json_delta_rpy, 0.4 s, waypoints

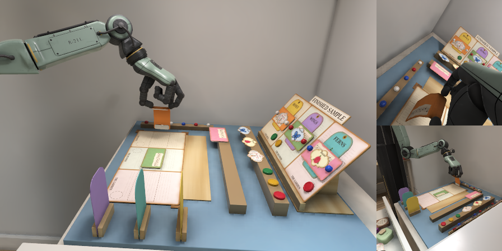R 603 80 122, -2 0 -100, 94 -34 -2, 29, tips 21 23 131, 22 89 131, 8 54 78, -13 51 69. Camera 440 -684 378, 30 88 -37, 95 -31 4

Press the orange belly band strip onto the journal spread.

{"arm": {"position": {"x": -2.8, "y": -3.7, "z": -16.6}, "rotation": {"roll": 0.2, "pitch": -0.1, "yaw": 0.0}, "grip": 0.12, "thumb": {"thumb_x": 0.5, "thumb_y": 2.3, "thumb_z": -0.2}, "index": {"index_x": 0.7, "index_y": -1.9, "index_z": 0.2}, "middle": {"middle_x": 0.0, "middle_y": 0.0, "middle_z": -0.1}, "ring": {"ring_x": 0.0, "ring_y": -0.4, "ring_z": 0.8}}}
